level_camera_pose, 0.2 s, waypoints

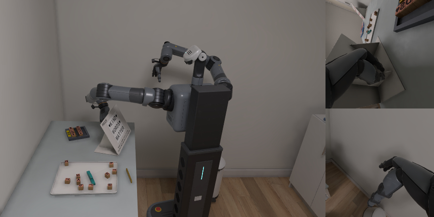R 12 628 1856, 0 100 0, -32 0 95, 96, tips 17 -13 122, 29 106 123, 6 107 125, -18 107 121. L -278 913 1598, 54 84 -5, 6 2 100, 0, tips 16 -34 124, 24 -54 125, 6 -45 65, -13 -42 57. Base. Camera 959, 4 42 91, 100 -8 0
R503657714500600500468500595096t500500500i500500500m500500500r500500500 L431728649554584495506502600000t500500500i500500500m500500500r500500500 B500500500

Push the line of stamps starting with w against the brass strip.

L427726650554584495506502600014t500512500i501486500m500501505r500501505
